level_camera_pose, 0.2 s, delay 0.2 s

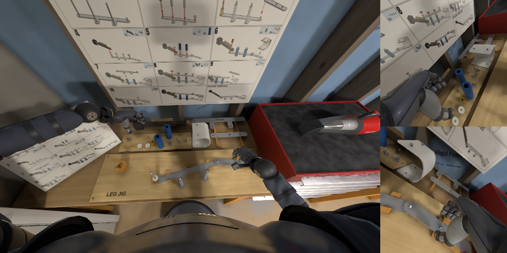R 256 674 265, -6 100 3, -1 -3 100, 42, tips 16 18 124, 21 76 126, 3 75 125, -13 75 122, -28 73 110. L -267 520 380, 20 98 -7, -46 3 -89, 58, tips 15 -10 124, 21 -82 125, 4 -84 125, -12 -83 122, -28 -84 109. Base. Camera 720, 0 80 59, 100 0 0
R564668316494600503499497600042t500500500i500500500m500500500r500500500l500500500 L433630345520598493454503411058t500500500i500500500m500500500r500500500l500500500 B500500500

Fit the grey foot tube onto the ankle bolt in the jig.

R572648317492600501482497598046t499498500i500502500m501502500r500503500l500507500 L435644366514599501482504402052t500496500i500502500m500503500r500502500l500501500
